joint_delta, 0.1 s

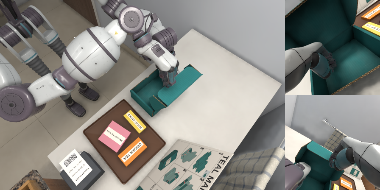R joints 75 15 -63 98 6 -96 71, 793 63 228, 27 -6 -96, 94 -23 27, 0, tips 21 49 153, 30 63 154, 6 62 153. L joints 47 20 -24 90 29 -80 7, 762 156 21, -15 1 -99, -94 30 15, 0, tips 19 -54 146, 33 -58 152, 5 -61 153. Torso joints 515. Base. Camera 915 -289 820, -25 37 -89, 83 55 0

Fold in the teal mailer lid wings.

R494499498486494515501500t501502499i500499499m500501501 L499500499493499505498500t500508503i502492503m499496502 B500500500
